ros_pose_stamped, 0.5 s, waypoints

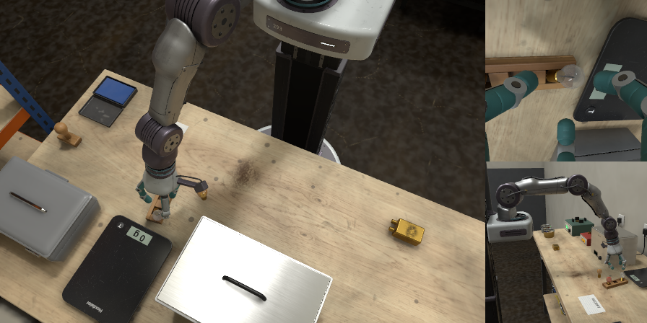R 549 -120 83, 26 -7 -96, 93 -25 27, 47, tips 0 -30 123, 26 15 123, -26 15 123. Camera 731 205 875, -40 -23 -89, -45 89 -3
pose: {position: {x: 0.5490, y: -0.1205, z: 0.0832}, orientation: {x: 0.787, y: 0.602, z: 0.085, w: 0.107}}
gripper: {position: 0.0469}
thumb: {thumb_x: 0.0000, thumb_y: -0.0302, thumb_z: 0.1231}
index: {index_x: 0.0258, index_y: 0.0149, index_z: 0.1231}
middle: {middle_x: -0.0263, middle_y: 0.0152, middle_z: 0.1232}

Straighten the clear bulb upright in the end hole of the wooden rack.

pose: {position: {x: 0.5675, y: -0.1309, z: 0.0449}, orientation: {x: 0.789, y: 0.599, z: 0.084, w: 0.107}}
gripper: {position: 0.0375}
thumb: {thumb_x: 0.0000, thumb_y: -0.0264, thumb_z: 0.1235}
index: {index_x: 0.0205, index_y: 0.0116, index_z: 0.1228}
middle: {middle_x: -0.0210, middle_y: 0.0119, middle_z: 0.1229}
